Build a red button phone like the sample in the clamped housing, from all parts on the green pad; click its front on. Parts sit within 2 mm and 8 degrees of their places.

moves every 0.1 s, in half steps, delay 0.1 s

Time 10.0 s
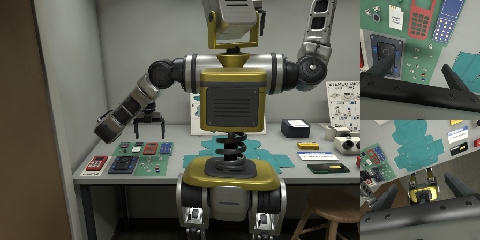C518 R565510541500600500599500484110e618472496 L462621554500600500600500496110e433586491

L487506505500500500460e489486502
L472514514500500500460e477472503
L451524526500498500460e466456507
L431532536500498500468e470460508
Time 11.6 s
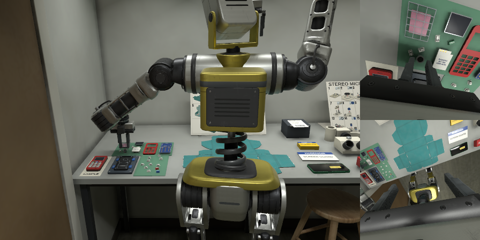C518 R565510541500600500599500484110e618472496 L427639572500600499600500497027e429578500

L500516500
L502528500502500500500
L502520500
L500506500
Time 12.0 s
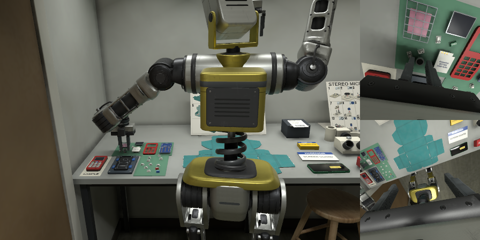C518 R565510542500600500599500484110e618472496 L428643572500600500600500497027e430579500

hold
hold
L500500500500500500497
hold
L500500500500500500497
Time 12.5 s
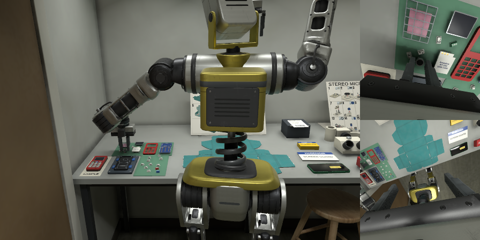C518 R565510541500600500599500484110e618472496 L428643572500600500600500497024e430580500

hold
L500500500500500500497
hold
L500500500500500500497
hold
L500492500
L500480500
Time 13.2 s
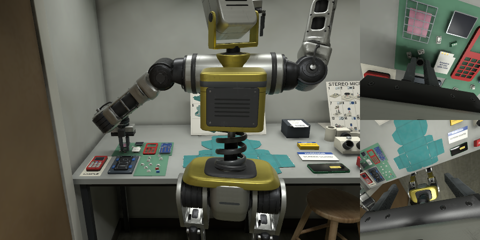C518 R565510541500600500599500484110e618472496 L428643572500600500600500497019e430580500

L502468492498502500500
L505462479497502497500
L509468457497500497500
L512482437495498495500
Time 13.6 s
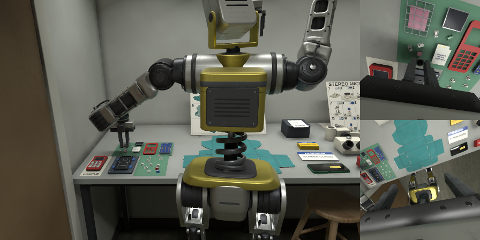C518 R565510542500600500599500484110e618472496 L429635567501600499600499497019e426576496

L517496424495500495500
L517502422495500495500
L515510432493500494500
L511522449
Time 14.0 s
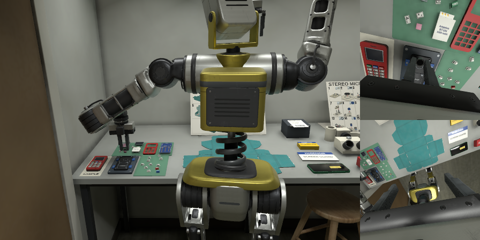C518 R565510541500600500599500484110e618472496 L432635553504600496600496497019e423574485

L507526467497500497500
L504520482
L502514492
hold
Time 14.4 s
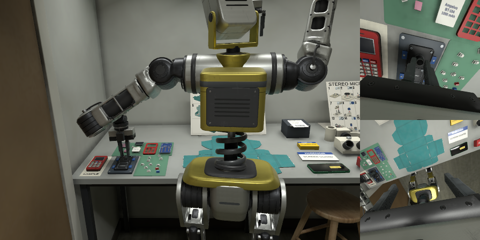C518 R565510541500600500599500484110e618472496 L433640547506600494600494497019e424575479

hold
hold
L498508502
L498516502
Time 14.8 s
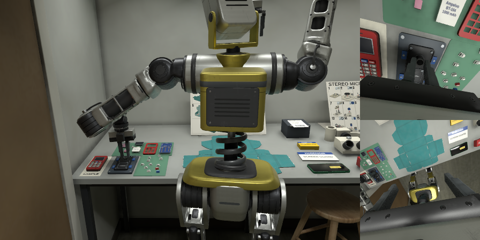C518 R565510541500600500599500484110e618472496 L433640546506600493600494497019e424575479

L500514500
L500508500
L497504503
L497504505
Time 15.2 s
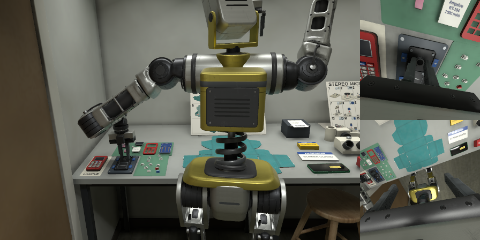C518 R565510541500600500599500484110e618472496 L433643547506600493600494497019e424576479

L498504502507500508500
L500504500513500513500
L500502500510500508500
L500502500
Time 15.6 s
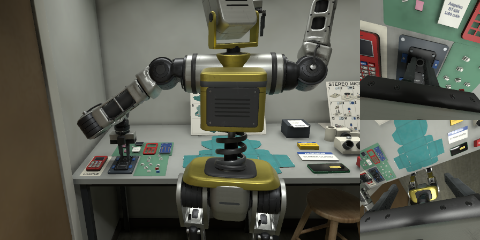C518 R565510541500600500599500484110e618472496 L433643547500600499600500497019e425576477

hold
hold
L500500500500500500505
hold
hold
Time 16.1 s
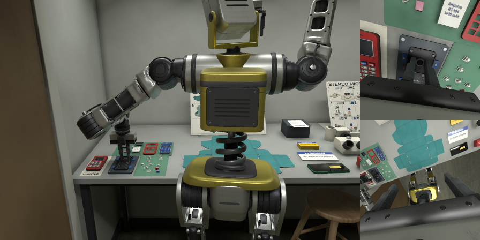C518 R565510541500600500599500484110e618472496 L433643547500600500600500497024e425576476

hold
L500494500
L500486500
L500482500
L500484500
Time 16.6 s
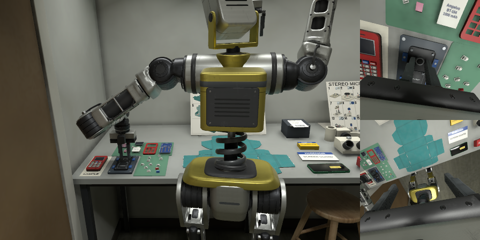C518 R565510541500600500599500484110e618472496 L433641547500600500600500497024e424575476

L500490500
hold
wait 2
L500494500500500500521
L502488502
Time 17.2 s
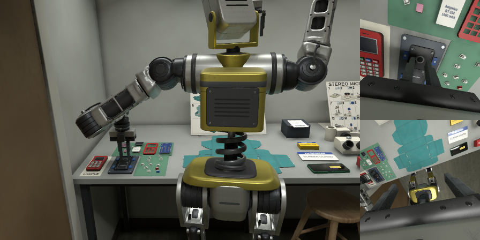C518 R565510541500600500599500484110e618472496 L433639547500600499600500497024e424575476

L505482515
L509480535
L516484557
L524492575500498500500
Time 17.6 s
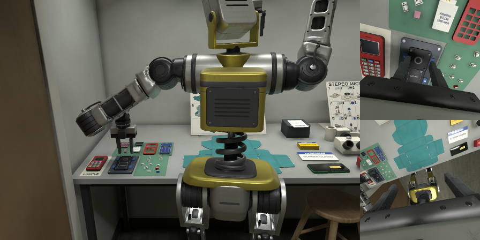C518 R565510541500600500599500484110e618472496 L434636551500600500600500497045e423574480

L527498584
L525504581
L520510566502500500500
L514514546
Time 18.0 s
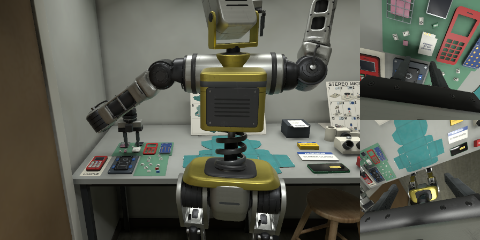C518 R565510542500600500599500484110e618472496 L439635568500600499600500498045e428578497

L509518524
L504518511
hold
L500502502
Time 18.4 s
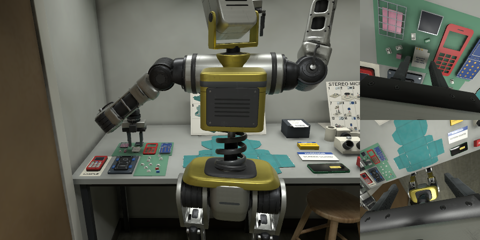C518 R565510541500600500599500484110e618472496 L441639574500600500600500498045e432581503

hold
L500500500
L500502500
L500514500
L500526500
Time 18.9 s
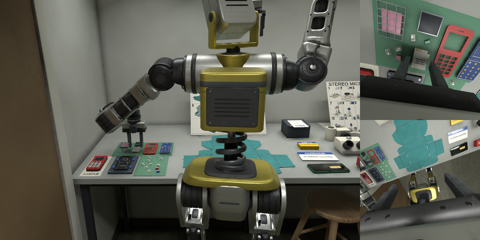C518 R565510541500600500599500484110e618472496 L441640574500600500600500498045e432581503

L500520500
hold
hold
L500500500500502500495
hold
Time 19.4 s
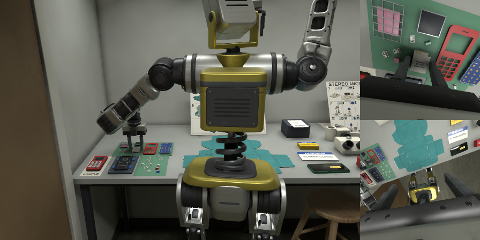C518 R565510541500600500599500484110e618472496 L441643574500600500600500498045e433582503

L500500500500500500495
hold
L500500500500500500495
hold
L500498500
L500486500
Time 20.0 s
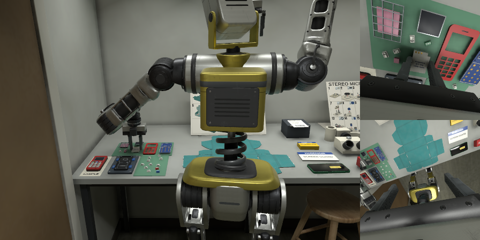C518 R565510542500600500599500484110e618472496 L441643574500600500600500497037e433582503

L501472496
L498464481
L490464461
L486474435500500498500
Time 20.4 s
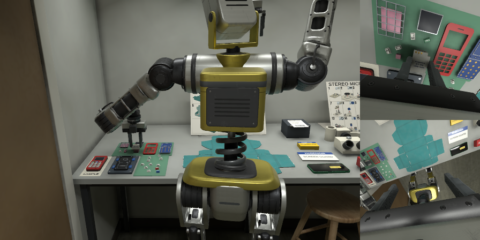C518 R565510542500600500599500484110e618472496 L441637572500600500600500497037e429579499

L482486414501500496500e466474415
L480496403e474478404
L480500403500500498500
L482506404500500498500
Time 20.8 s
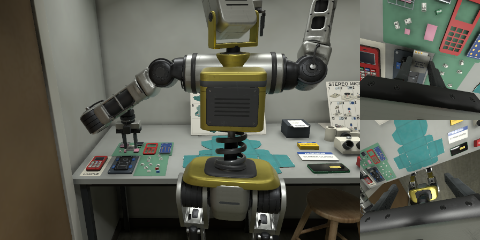C518 R565510541500600500599500484110e618472496 L437634553502600502600498497037e423574479

L481510408500500498500
L482518424
L487524448
L494524470
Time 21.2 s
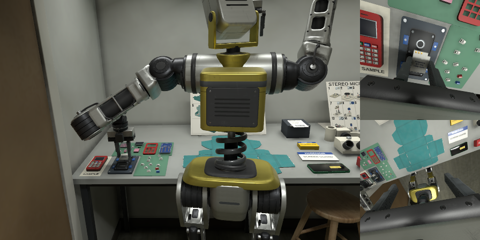C518 R565510541500600500599500484110e618472496 L434636536503600502600497497037e425573464

L497518487
L499510496
hold
hold
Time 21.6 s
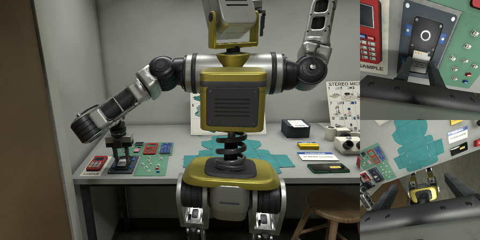C518 R565510541500600500599500484110e618472496 L433640532503600502600497497037e426573460

L500508500
L500514500
L500512500
L500508500500502500500
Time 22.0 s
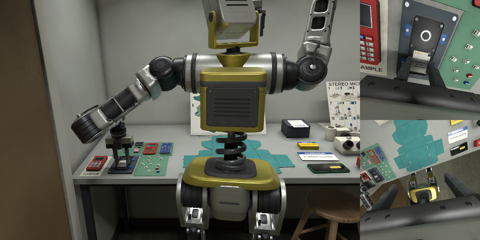C518 R565510541500600500599500484110e618472496 L433642532503600502600497497037e426574461

L497504497
L495504495
L497504497497500503500
L500504500496500507500
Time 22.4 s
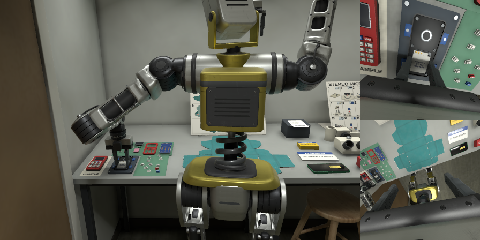C518 R565510542500600500599500484110e618472496 L433643532503600502600497496037e426574460

L500502500497500505500
hold
hold
hold
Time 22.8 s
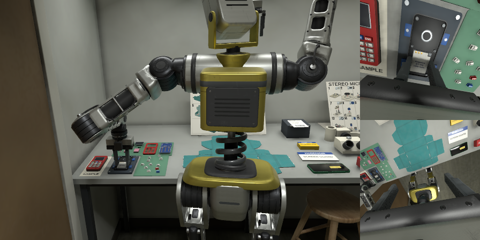C518 R565510542500600500599500484110e618472496 L433643532500600500600500496037e426574462

L500500500500500500510
L500500500500500500505
hold
hold
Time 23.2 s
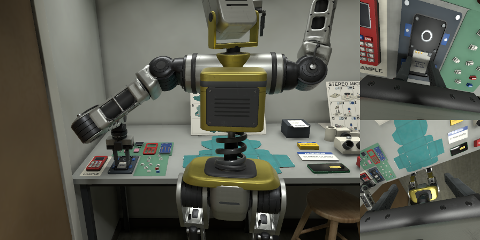C518 R565510541500600500599500484110e618472496 L433643532500600500600500496038e426574462

L500498500
L500490500
L500484500
L500476500
L500472500
L500484498
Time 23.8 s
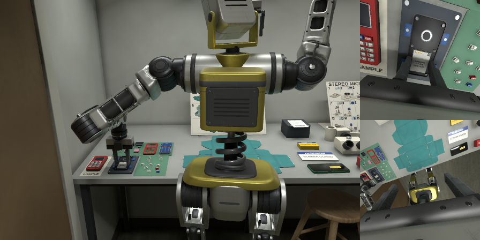C518 R565510542500600500599500484110e618472496 L432640532500600501600500496042e426573461

hold
hold
hold
L502494500500500500520
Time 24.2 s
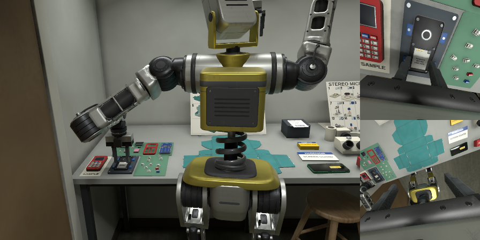C518 R565510542500600500599500484110e618472496 L432639532500600500600500496042e425573461

L503488503
L513482513
L527480528
L547482549
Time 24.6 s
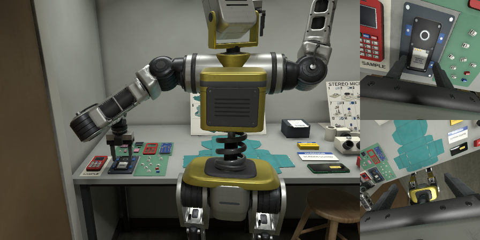C518 R565510541500600500599500484110e618472496 L434637533500600500600500496062e425572462

L563486565
L568490572
L568494572
L568496572
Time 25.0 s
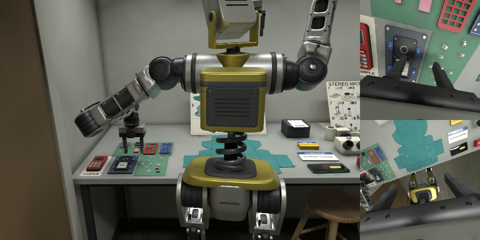C518 R565510542500600500599500484110e618472496 L446634546500600500600500496062e424575478

L570498573
L572502573500498498500
L572506573
L570508573
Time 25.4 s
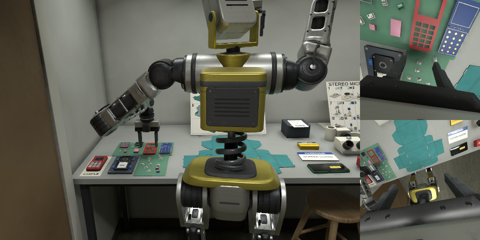C518 R565510541500600500599500484110e618472496 L461634562500600499600500497062e431582497

L566510570
L553514555
L537520537
L520522521
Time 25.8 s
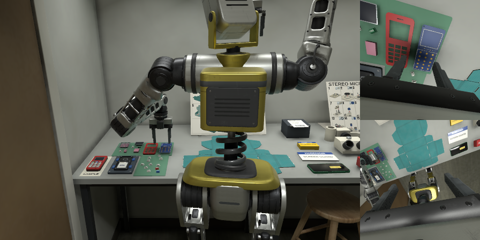C518 R565510542500600500599500484110e618472496 L475636577500600499600500497062e444588512

L508518510
L503510505
hold
hold
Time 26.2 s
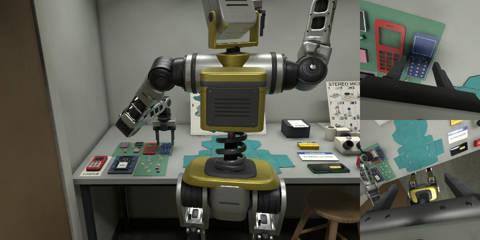C518 R565510541500600500599500484110e618472496 L478640580500600500600500497062e448589514

hold
L498516498
L500528498
L502522498
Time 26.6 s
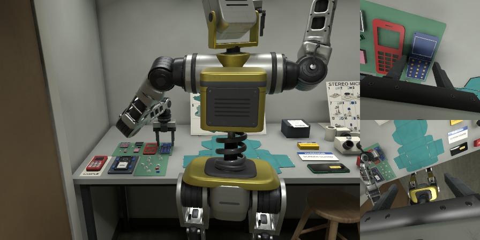C518 R565510541500600500599500484110e618472496 L478642579500600500600500497062e448590514

hold
hold
hold
L500500500500500500495
hold
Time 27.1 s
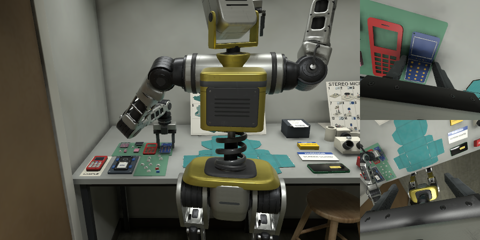C518 R565510541500600500599500484110e618472496 L478644579500600500600500497062e448590514

hold
L500500500500500500495
hold
L500500502500500500495
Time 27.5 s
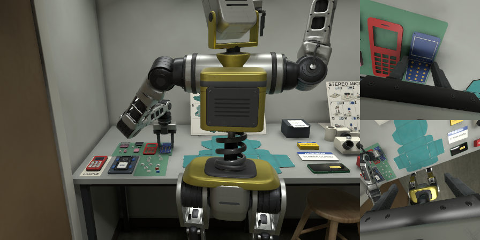C518 R565510541500600500599500484110e618472496 L478644579500600500600500497055e448590514

hold
L500500500
L500492500
L500480500
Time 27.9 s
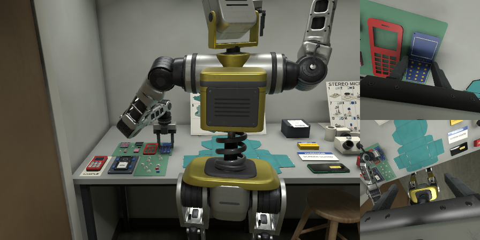C518 R565510542500600500599500484110e618472496 L478643579500600500600500497055e448590514

L492466492
L476456478
L454462459
L432478438
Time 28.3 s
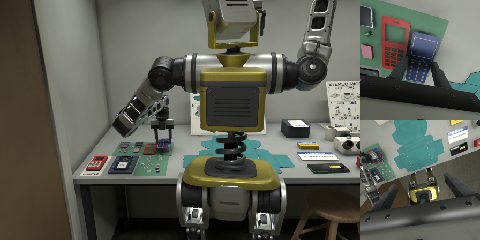C518 R565510542500600500599500484110e618472496 L474636576500600500600500497055e445589512

L420488427
L416494424e435462416
L416498424e443456414
L418502427e449450415
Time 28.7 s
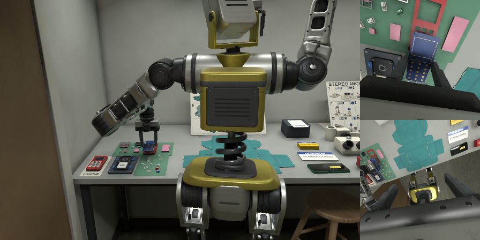C518 R565510541500600500599500484110e618472496 L457634560500600500600500497055e430582496

L418506427e461452416
L416510424e477464411
L427516433
L444528449
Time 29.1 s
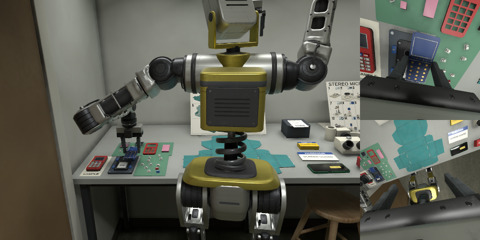C518 R565510541500600500599500484110e618472496 L439635544501600500600499497055e422572477

L464532469
L483526486
L493514492
L498506498
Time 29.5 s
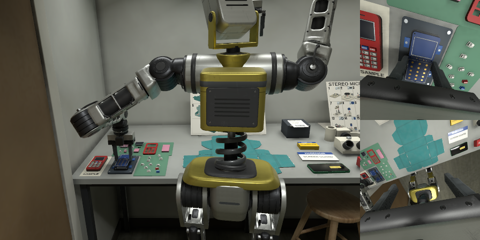C518 R565510542500600500599500484110e618472496 L433641538500600500600500497055e423572468

hold
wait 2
L500502500
L500504500
L500506500
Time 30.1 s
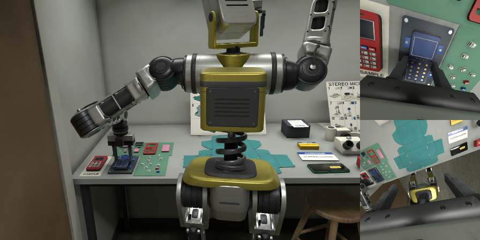C518 R565510541500600500599500484110e618472496 L433641538500600500600500497055e423572468

L500506500
L500506500
L500506500
hold
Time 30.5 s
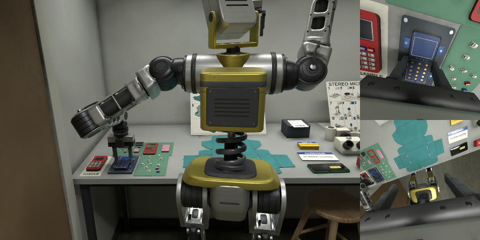C518 R565510541500600500599500484110e618472496 L433643538500600500600500497055e423572468

hold
L500502500500500500510
L500500500500500500505
hold
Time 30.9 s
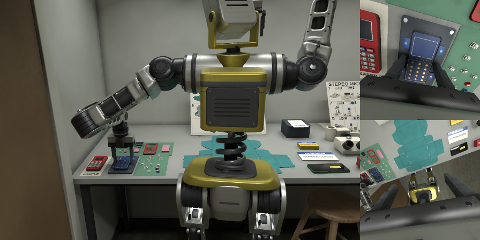C518 R565510541500600500599500484110e618472496 L433643538500600500600500497065e423572468

hold
L500494500
L500486500
L500482500
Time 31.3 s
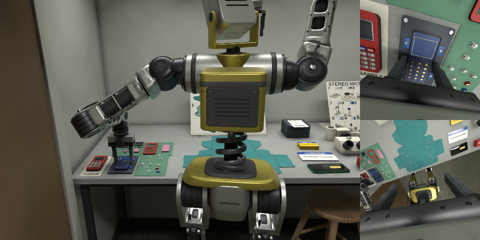C518 R565510542500600500599500484110e618472496 L433641538500600500600500497060e423572468

L500484500
L500490500
L500496500
hold
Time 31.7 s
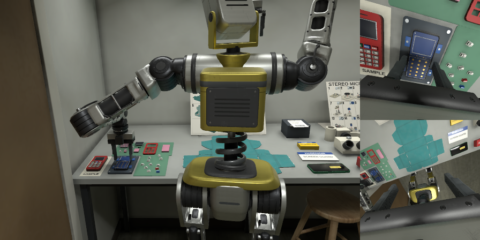C518 R565510541500600500599500484110e618472496 L433639538500600500600500497060e423571468

hold
L500494500500500500492
L502488502
L504484519
L507482543
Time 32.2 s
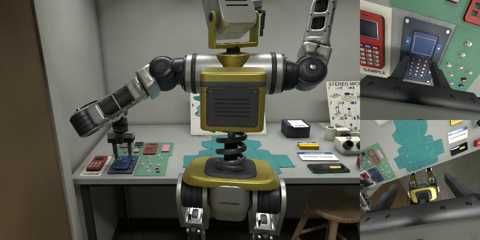C518 R565510541500600500599500484110e618472496 L433638538500600500600500497052e423571468

L513486570
L517490592
L515490600
L515492600
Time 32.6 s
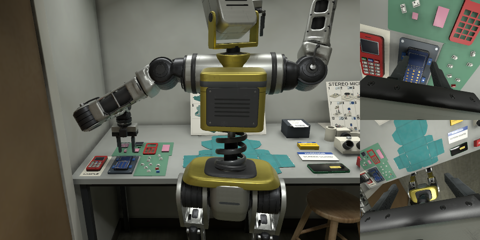C518 R565510541500600500599500484110e618472496 L435635553500600500600500497052e421571483

L517498600
L518502604
L518506606
L518510602
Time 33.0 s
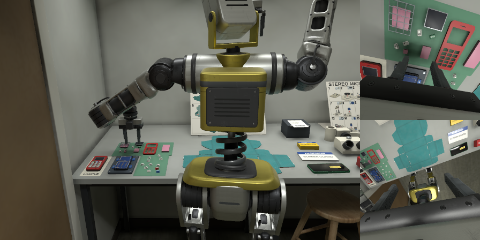C518 R565510541500600500599500484110e618472496 L438634575500600499600500497052e428576504

L517514582
L512520558
L507522534
L503520515
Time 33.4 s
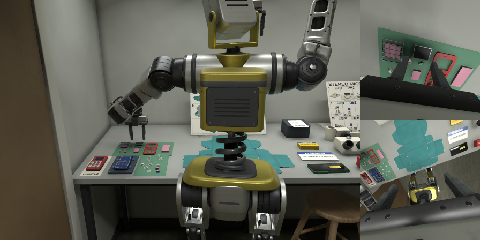C518 R565510542500600500599500484110e618472496 L442637592500600499600500497052e440578521

L501512504
hold
hold
L500514500
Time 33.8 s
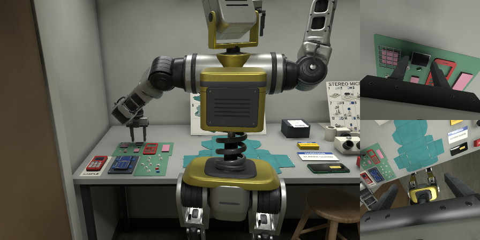C518 R565510541500600500599500484110e618472496 L442640594500600500600500497052e442579522

L502526500
L502520500
hold
hold
